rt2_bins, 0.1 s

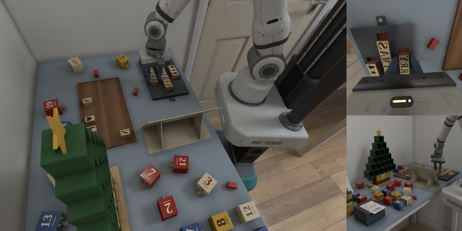R 457 -52 46, 0 0 -100, 95 31 0, 36. Base. Camera 463 564 601, -11 -60 -79, -99 4 11

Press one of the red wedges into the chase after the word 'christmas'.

0 134 132 133 128 128 153 172 128 128 128
